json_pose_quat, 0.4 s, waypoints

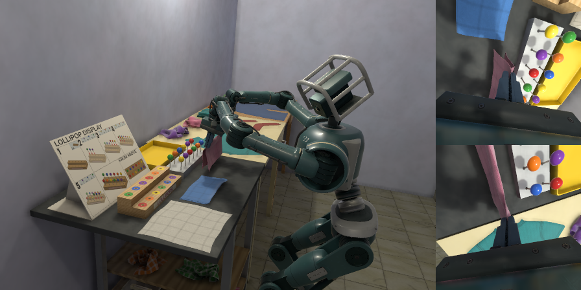R 550 -239 139, 24 0 -97, 97 -1 24, 2. L 553 -41 138, 23 -1 -97, 97 0 23, 2. Base. Camera 96 1386 659, 26 -91 -33, -95 -30 7
{"right": {"position": [0.550, -0.239, 0.139], "rotation": [0.084, 0.706, 0.698, 0.086], "gripper": 0.002}, "left": {"position": [0.553, -0.041, 0.138], "rotation": [0.085, 0.704, 0.701, 0.080], "gripper": 0.002}, "base": [0.000, 0.000, 0.000]}

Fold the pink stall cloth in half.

{"right": {"position": [0.556, -0.239, 0.142], "rotation": [0.091, 0.705, 0.698, 0.089], "gripper": 0.000}, "left": {"position": [0.558, -0.041, 0.141], "rotation": [0.092, 0.703, 0.700, 0.088], "gripper": 0.000}}
